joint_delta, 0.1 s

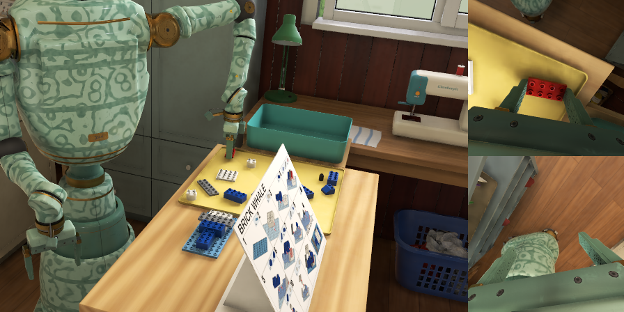R joints 3 -1 -6 96 36 -114 43, 358 -203 713, 0 0 -100, 0 -100 0, 110. L joints 19 105 -84 125 54 -31 -74, 138 481 824, 0 0 -100, -76 64 0, 63. Torso joints 367. Base. Camera 1485 -445 1579, -74 52 -43, 54 84 7

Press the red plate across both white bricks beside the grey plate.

R501500500499500500500500 L521535520543564465476490 B500500500
